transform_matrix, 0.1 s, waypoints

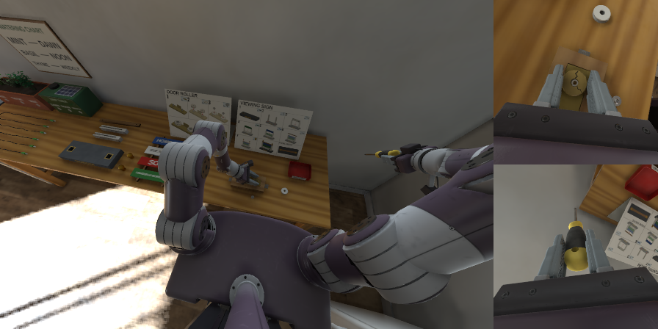R 433 -426 392, 64 -1 -77, -42 83 -36, 31. L 408 45 58, 14 -69 -71, -98 -18 -1, 37. Base. Camera 9 13 879, 51 11 -86, 20 -98 0
right matrix: -0.645 -0.422 0.637 0.433 -0.555 0.832 -0.011 -0.426 -0.525 -0.360 -0.771 0.392; gripper: 0.031
left matrix: 0.121 -0.983 0.135 0.408 -0.703 -0.181 -0.688 0.045 0.701 -0.012 -0.713 0.058; gripper: 0.037
base: 0.000 0.000 0.000

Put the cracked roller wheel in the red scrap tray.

right matrix: -0.645 -0.422 0.638 0.434 -0.555 0.832 -0.011 -0.427 -0.526 -0.361 -0.770 0.392; gripper: 0.021
left matrix: 0.124 -0.983 0.136 0.407 -0.702 -0.184 -0.688 0.044 0.701 -0.010 -0.713 0.061; gripper: 0.035
